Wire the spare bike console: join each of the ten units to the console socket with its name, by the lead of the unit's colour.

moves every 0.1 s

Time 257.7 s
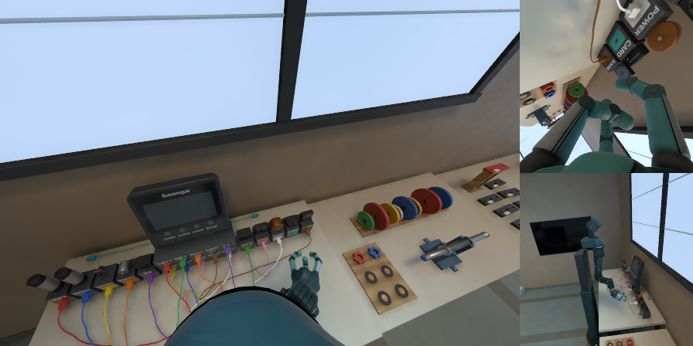C545 R544677306526548584484416552037t500530606i522513653m478513653e480648221 E492545

Re502513502
Re503517503
Re504519504
Re504519504
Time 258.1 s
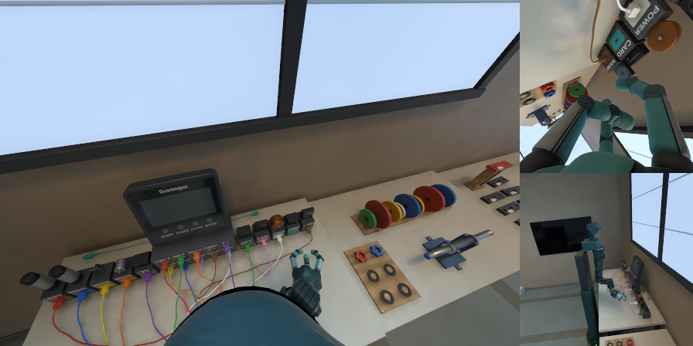C545 R544671306526548584484416552037t500530606i522513653m478513653e481648223 E492545

R500500501e504517504
Re504514504
hold
R500500500
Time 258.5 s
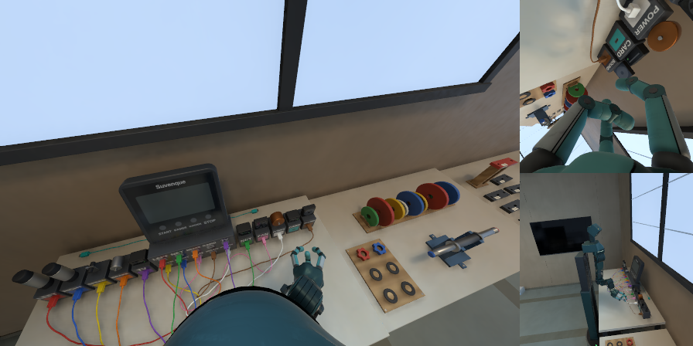C545 R544666306526548584484416552037t500530606i522513653m478513653e483649224 E492545

hold
hold
hold
R491491512497503503500
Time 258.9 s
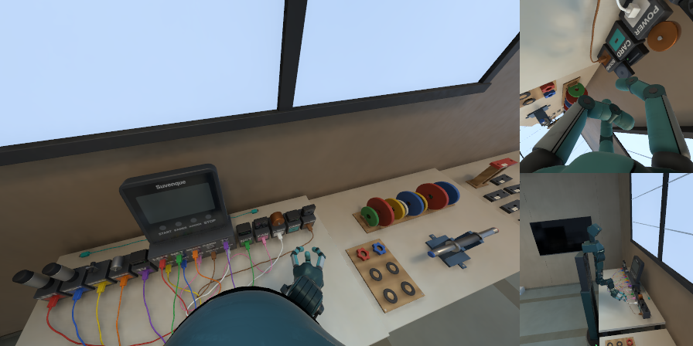C545 R544666307526548584484416552037t500530607i522513653m478513653e482649224 E492545

R482481524496506505500
R479479529501506502500
R480483528507505500500
R478486528512504499500
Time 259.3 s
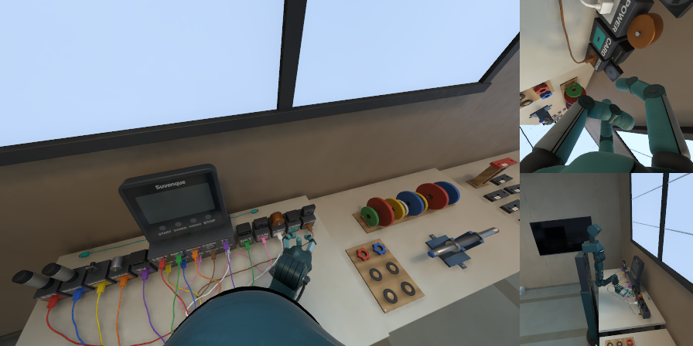C545 R535659317532547582492415552037t500530606i522513653m478513653e492650227 E492545

R476488530515503500500
R472492533515503504500
R470495536513504509500
R471497538508504513500
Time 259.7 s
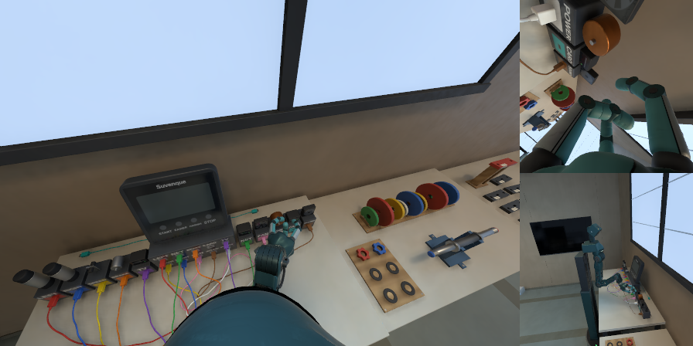C545 R524654332535531588499406534037t500530607i522513653m478513653e496651230 E492545

R473499536503504516500
R475500533500504517500
R477501531497504517500
R480501529494504516500
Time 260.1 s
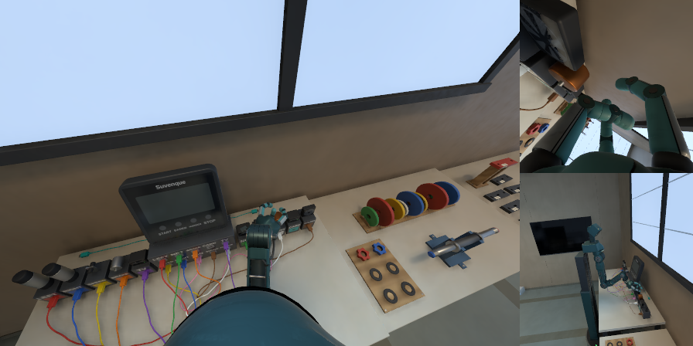C545 R513654346533539586524408532037t500530606i522513653m478513653e497651246 E492545

R482502528492504515500
R483504529491505514500
R483506530491505514500
R483510530490505513500
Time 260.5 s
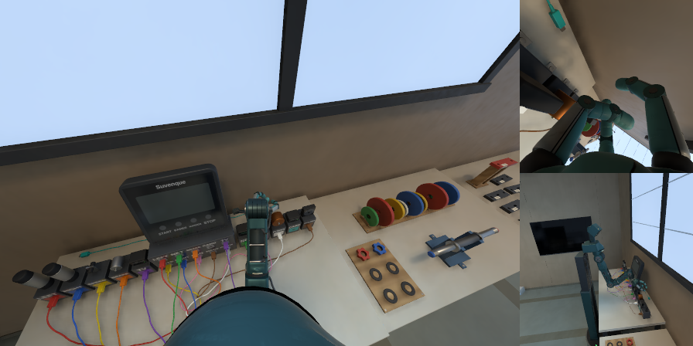C545 R505656359529555578546420540037t500530606i522513653m478513653e497647266 E492545

R484515527489505512500
R487522520487504508500
R491527513486502504500
R494527507487499501500
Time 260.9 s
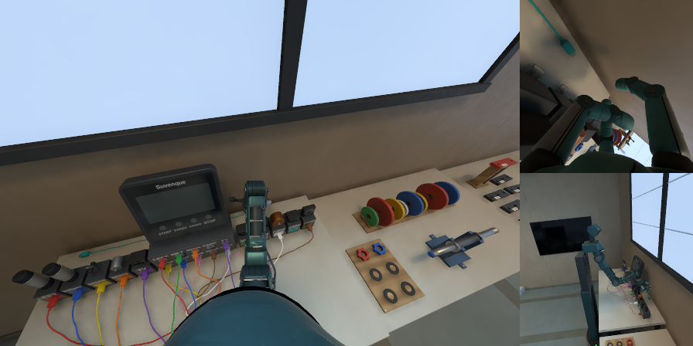C545 R499666368526572564557435550037t500530606i522513653m478513653e496641279 E492545

R497522502490498500500
R499512500494499500500
hold
R500500499
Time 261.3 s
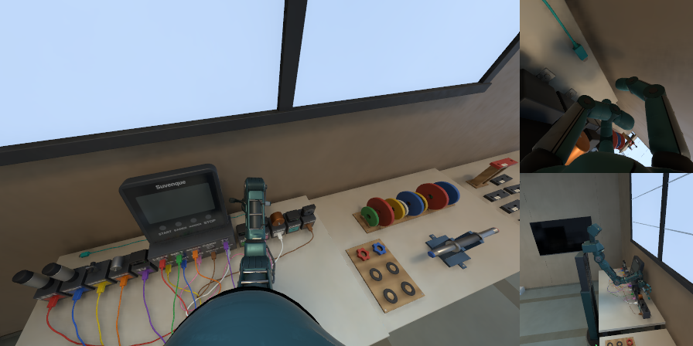C545 R498672368525578557557441557037t500530606i522513653m478513653e496639283 E492545

hold
R499502500
R494510501496499499500
R489520501491498498500
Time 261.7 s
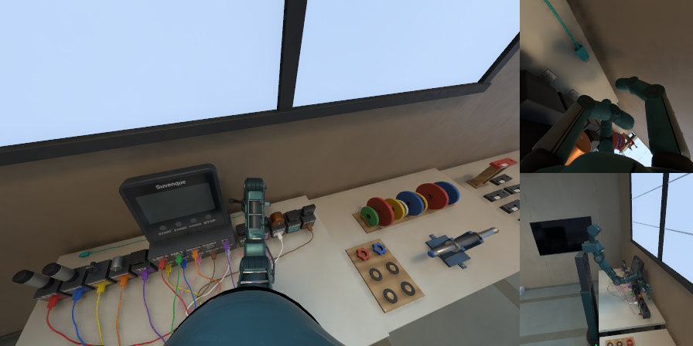C545 R497674368525579555556442559037t500530607i522513653m478513653e495638284 E492545

R486523502487498498500
R484524501486497499500
R484525500488498499500
R485527498491498499500
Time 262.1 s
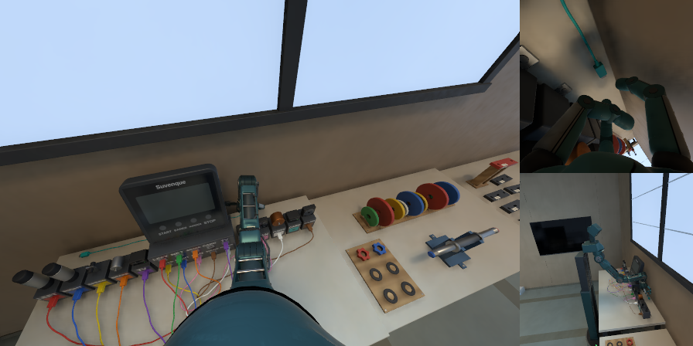C545 R491685368525588540552452571037t500530606i522513653m478513653e492633291 E492545

R488526498495499499500
R491525498
R496522499
R499516499499501501500
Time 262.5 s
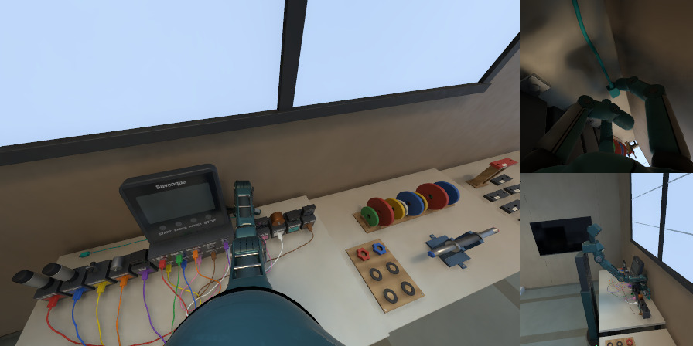C545 R487696367526589536551455573037t500530607i522513653m478513653e490631294 E492545

R500507496497506501500
R500501492494511501500
R500500489492514501500
R500500488491515501500i498499499
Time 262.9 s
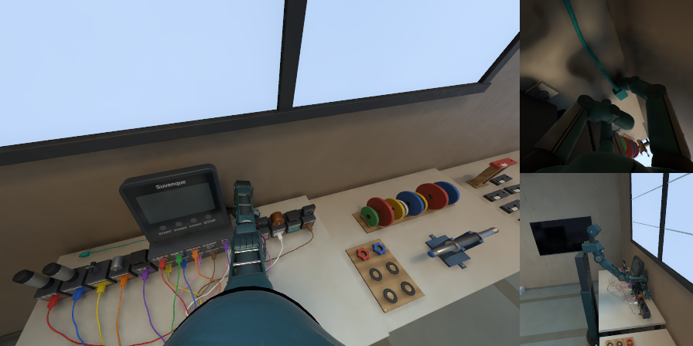C545 R487697365529592527562461568038t500530606i523514653m478513653e489628297 E492545

R501500488491514501500i497498498
R501500489492513501500i496498498
R501500493495509501500i496498498
Ri497498500
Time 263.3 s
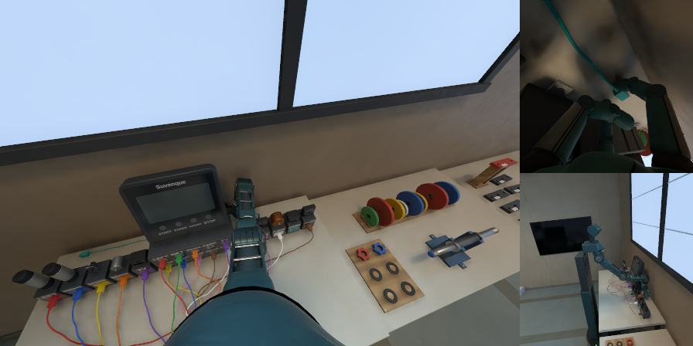C545 R487697360531594512574468560036t500530606i520512651m478513653e490626299 E492545

Ri499499501
Ri502501503
Ri504503504
Ri507504504
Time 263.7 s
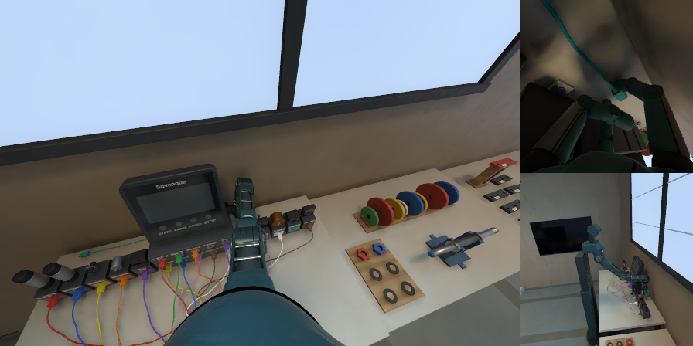C545 R487697360531594512574468559035t500530606i519511652m478513653e490626299 E492545

Ri509505503
Ri511507502
Ri512507501
R500503501500500500500i511506500
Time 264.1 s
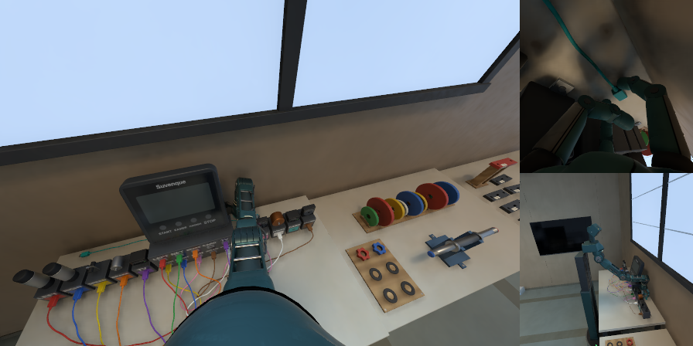C545 R487697360531594512574468559040t500530606i525515653m478513653e490626299 E492545

R501503505504504498500i506504499
R502503508509507495500i500500499
R505503507512508494500i493496499
R508503505511508494500i490494499
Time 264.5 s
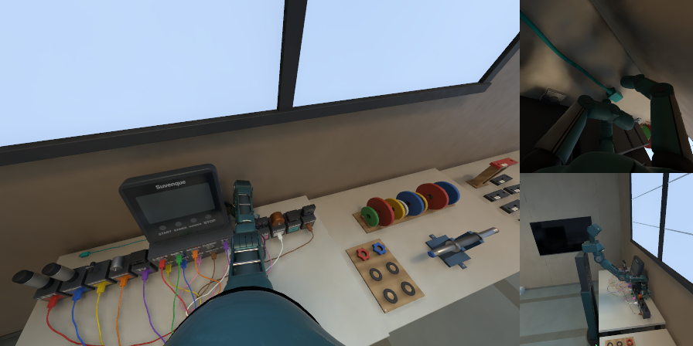C545 R488698362537591519577458549042t500530607i528516652m478513653e489629295 E492545

R506501502507505497500
R502501501503502499500
R501501500
hold
